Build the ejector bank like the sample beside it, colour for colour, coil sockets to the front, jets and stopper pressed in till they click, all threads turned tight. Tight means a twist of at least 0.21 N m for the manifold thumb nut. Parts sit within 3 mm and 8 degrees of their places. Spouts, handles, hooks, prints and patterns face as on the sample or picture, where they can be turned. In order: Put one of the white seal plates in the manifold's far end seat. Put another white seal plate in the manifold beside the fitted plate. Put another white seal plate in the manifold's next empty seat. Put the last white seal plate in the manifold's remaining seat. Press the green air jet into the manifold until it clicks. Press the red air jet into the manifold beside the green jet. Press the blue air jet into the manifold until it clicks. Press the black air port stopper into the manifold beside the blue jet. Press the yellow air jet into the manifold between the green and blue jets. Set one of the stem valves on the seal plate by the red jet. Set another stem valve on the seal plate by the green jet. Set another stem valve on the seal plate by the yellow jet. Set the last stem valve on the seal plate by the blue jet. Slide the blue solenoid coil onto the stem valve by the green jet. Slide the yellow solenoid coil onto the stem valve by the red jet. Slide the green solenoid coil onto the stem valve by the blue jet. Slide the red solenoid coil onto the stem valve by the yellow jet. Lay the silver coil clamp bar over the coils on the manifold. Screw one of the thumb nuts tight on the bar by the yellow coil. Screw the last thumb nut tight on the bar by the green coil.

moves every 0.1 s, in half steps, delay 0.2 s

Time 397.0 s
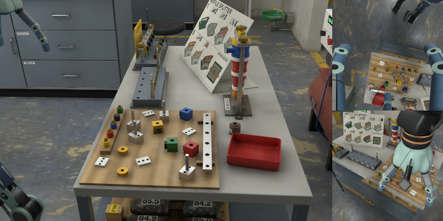C529 R402575465500600499538500593142t500418647i571541647m429541647e333484509

hold
Rt500508503i497498502m503498502
Rt500537510i482492507m517490507
Rt500569507i462482510m536479510
Rt500591489i451476507m547472507
Rt500579476i456478502m543475502
Rt500546478i473486499m526484499
Rt500518488i494497500m506496500
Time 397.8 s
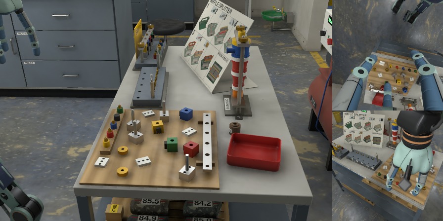C529 R402575465500600499538500593059t500483655i540526656m458524656e333484509

Rt500505496i498499499m502499499
Rt500493505i495496492m506497492
Rt500481511i495493473m507497473
Rt500477511i500495459m503499458
Rt500477510i506500462m494504462
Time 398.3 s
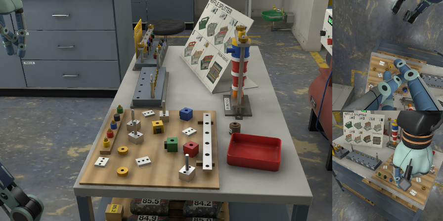C529 R402575465500600499538500593028t500528634i514513654m484509654e333484509

Rt500482508i504503477
Rt500490504i502503489m497504492
Rt500496501i503502497m498502497
Rt500498500i502501497
R507508501500502500500
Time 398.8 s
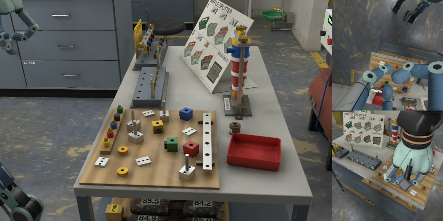C529 R402575465500600499538500593009t500502647i515508611m484509610e333484509

R518518499500504500500m500500499
R536536499500510500500
R552554499500516500500
R565570498500518500500
R572576499500520500500
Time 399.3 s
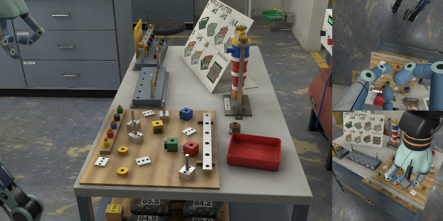C529 R406579465500600499541500591010t500500647i517509608m484510609e337485507

R574578498500522500500
R572578499499522498500
R568584499499520498500
R562588500501518497500
R556592499501516497500
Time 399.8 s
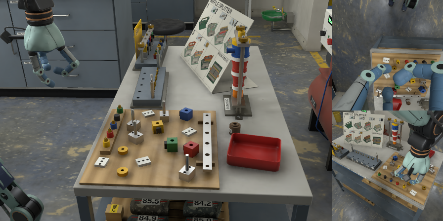C529 R425599464499600500558501582010t500500647i517509608m484510609e358492497

R547596499500514500500
R538602499500510500500
R531602499499508498500
R522600499499506498500
R513598499499504498500
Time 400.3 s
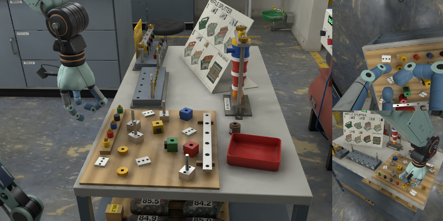C529 R439625464499600500568501573010t500500647i517509608m484510609e379506490

R507578501
R503554501501502497500
R500530500
R499512498
hold
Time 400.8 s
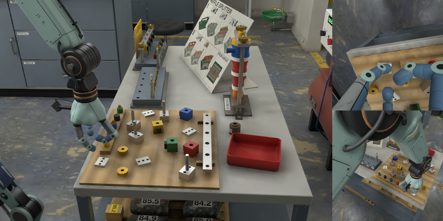C529 R443648464500600500571500570010t500500647i517509608m484510609e391519485

hold
R500502500
R501512502
R502522504498498501500
R503524501
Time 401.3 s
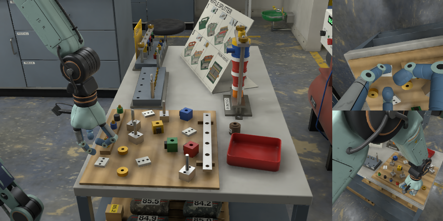C529 R443650464500600500571500570010t500500647i517509608m484510609e391520485

R506520494
R511514487
R517504481
R521500479
R520500482
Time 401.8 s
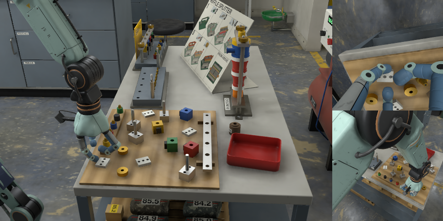C529 R445655462500600500571501571010t500500647i517509608m484510609e394525484

R518500483
R516500484
R510500490
R504500495
hold
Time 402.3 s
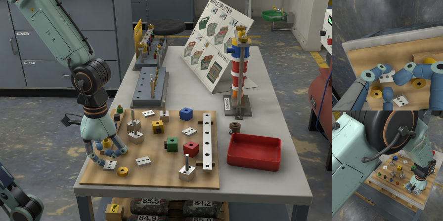C529 R450655458500600500571501571010t500500647i517509608m484510609e396528482

hold
R500490500
R501478502
R506460506
R512448514
R523448526500498500500
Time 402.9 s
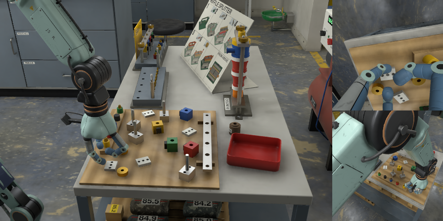C529 R450652457500600499571500571010t500500647i517509608m484510609e395527482

R530458534
R527470528
R519482517
R509492509502498499500
hold
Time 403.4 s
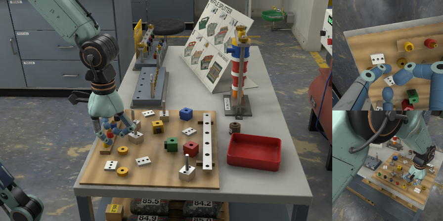C529 R456640464500600499570501571010t500500647i517509608m484510609e393522487

R500500500500500500500
hold
hold
hold
B505504500
B513510500
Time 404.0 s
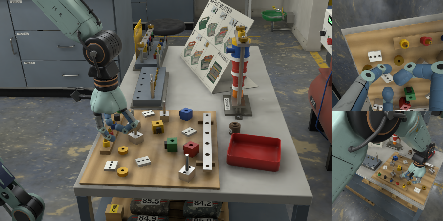C529 R457639465500600500570500572010t500500647i517509608m484510609e394522487

R503502501 B522518500
B530525500
B535529499
B539532499
B541533500
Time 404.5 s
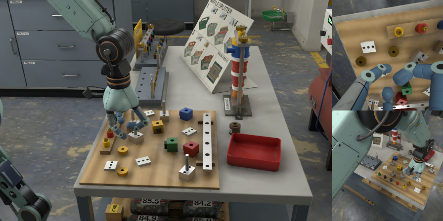C529 R467639468500600500570500572010t500500647i517509608m484510609e404522491

B540533500
B537530500
B532526499
B526521500
B517514500
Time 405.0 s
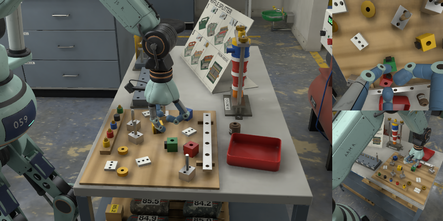C529 R494640476500600500570500572010t500500647i517509608m484510609e430522499

B508507500
hold
hold
hold
hold
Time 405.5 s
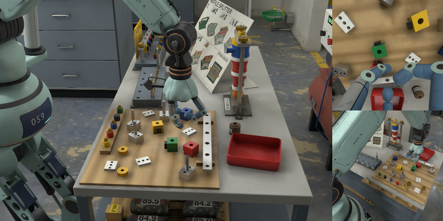C529 R503640479500600500570500572010t500500647i517509608m484510609e440522502

hold
hold
R507504508
R519510517
R534520532500498500500
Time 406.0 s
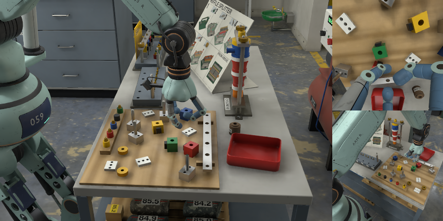C529 R503640479500600500570500572010t500500647i517509608m484510609e440522502

R545528544500496500500
R549534548
R546536546500498500500
R532532533
R516524516
